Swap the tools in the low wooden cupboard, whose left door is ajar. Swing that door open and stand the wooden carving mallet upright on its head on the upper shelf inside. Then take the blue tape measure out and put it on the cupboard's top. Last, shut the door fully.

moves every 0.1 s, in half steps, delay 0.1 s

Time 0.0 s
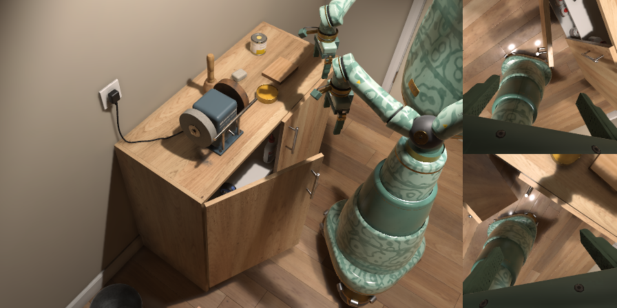C552 R589780575501600499486501599110e636705627 L589777508500600500487500599110e639733456

hold
R500502500 L500502500
R500510500e498508501 L500510500e500510500
R502520499e496518502 L500520500e500524500
R500530500e496528502 L502532499e500536500
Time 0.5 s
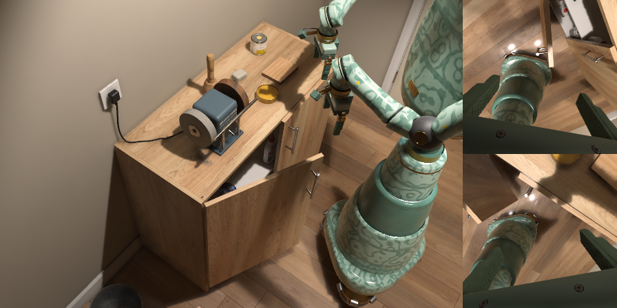C552 R589782575501600499486501599110e636706627 L589779508500600500487500599110e639734456

R500540500e496536502 L500540500e500540500
R500548500e497540499 L500548500e499542498
R500550500e497542499 L500550500e499542498
R502544499e498540501 L502544499e499542498
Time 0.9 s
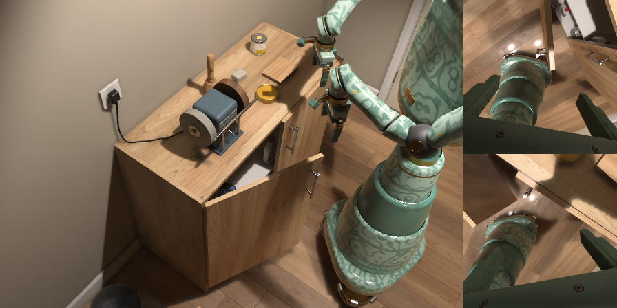C552 R589792575501600499486501599110e635713627 L589789508500600500487500599110e639742456

R502538499e496538502 L502538499e500542500
R500538500e496538502 L500538500e500542500
R500540500e496538502 L500540500e500542500
R500540500e496538502 L500540500e500542500
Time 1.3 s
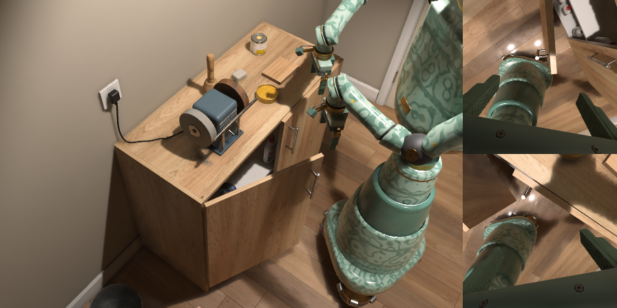C552 R589801575501600499486501599110e635722627 L589798508500600500487500599110e639751456

R500540500e496538502 L502540499e499542498
R502538499e496538502 L500538500e499542498
R502538499e496538502 L499540498e498542501
R502540499e496538502 L500540500e500542500
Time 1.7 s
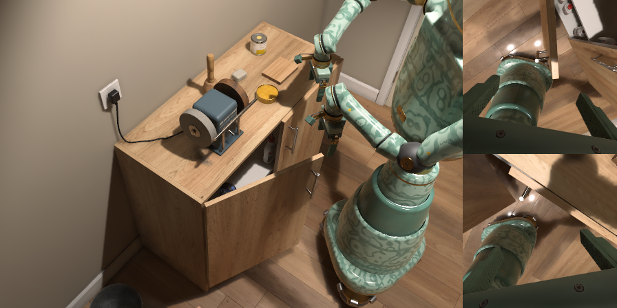C552 R589810575501600499487501599110e634731627 L589807508500600500487500599110e639761456

R500538500e496538502 L502538499e500542500
R500538500e496538502 L502538499e498542501
R502538499e496538502 L500538500e498542501
R502540499e496538502 L500540500e497544499
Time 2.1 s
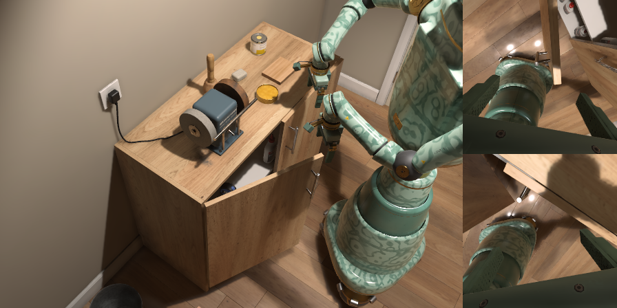C552 R589819575501600499486501599110e633739628 L589816508500600500487500599110e639770456

R500538500e495538503 L500538500e497544499
R500540500e495538503 L500540500e498546501
R500542500e495538503 L500542500e498546501
R500536500e495536503 L502536499e500546500
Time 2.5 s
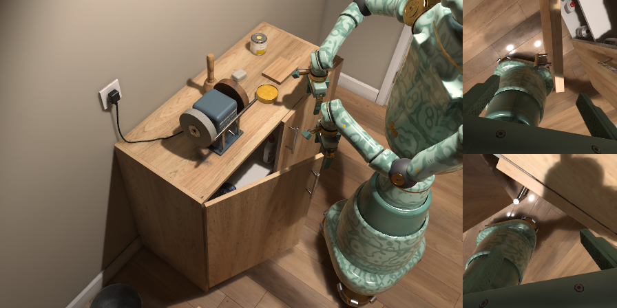C552 R589828575501600499486501599110e632747628 L589825508500600500487500599110e638780456

R500526500e495532504 L502528499e499544503
R500516500e495520504 L500516500e499530503
L500506500
hold
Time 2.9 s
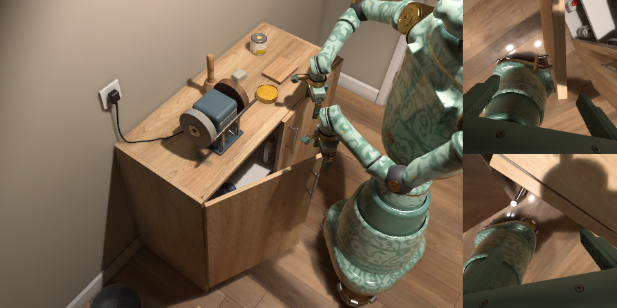C552 R589833575500600499486501599110e631754629 L589830508500600500487500599110e638789456

hold
hold
hold
E501498
E510481
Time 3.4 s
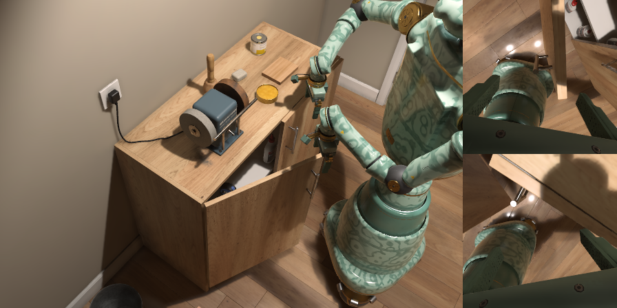C552 R589833575501600499486501599110e631754629 L589830508500600500487500599110e638789456

E524451
E540420
E550400
E550400
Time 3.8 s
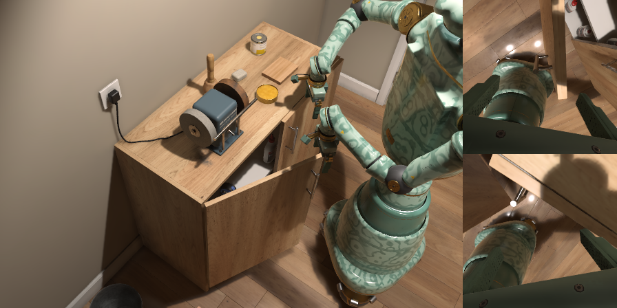C552 R589833575501600499486501599110e631754629 L589830508500600500487500599110e638789456

E540421
hold
hold
hold
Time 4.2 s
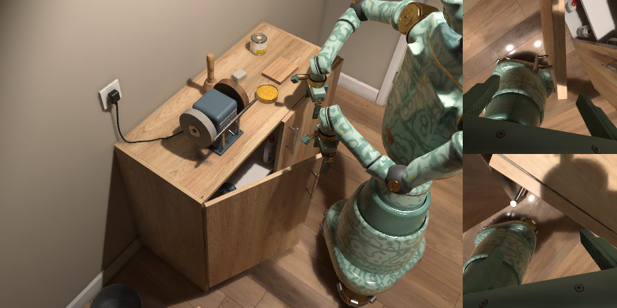C552 R589833575501600499486501599110e631754629 L589830508500600500487500599110e638789456

hold
hold
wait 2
L484496487499498504460
L463494472499496508460
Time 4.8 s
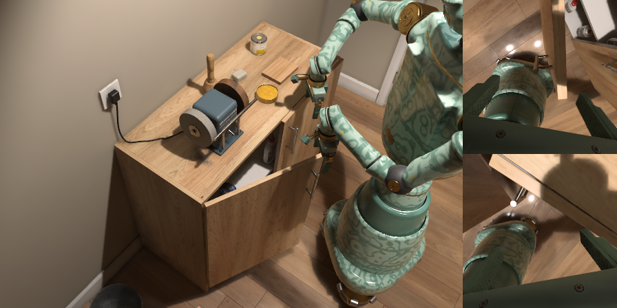C552 R589833575501600499486501599110e631754629 L589830508500600500487500599110e638789456

L439490462498490512468
L422486458496486515500
L409480463495482517500
L404480473493476517500
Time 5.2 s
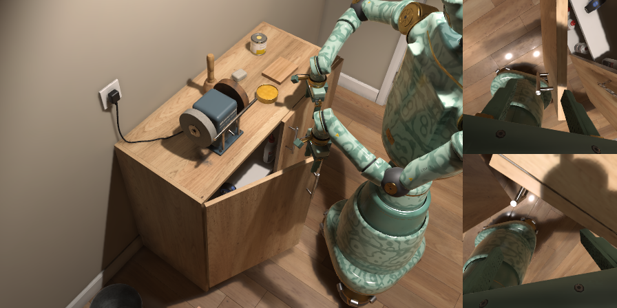C552 R589833575501600499486501599110e631754629 L577828501491600498480500598064e633787452

L409486489493472517500
L417500500493472517500
L440528506496478515500
L465552510498484512500
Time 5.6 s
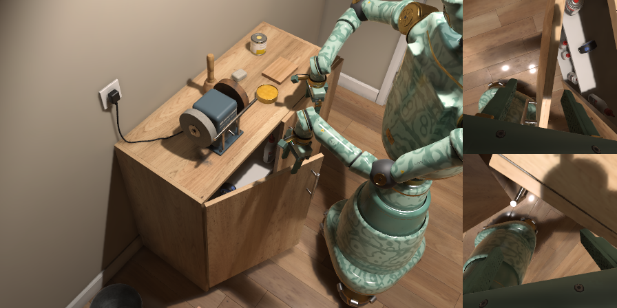C552 R589833575501600499486501599110e631754629 L557826497481598490461502592064e622778455

L489560508500490510500
L503558506501498506500e502502500
L509552505503502504500
L509542503502504502500
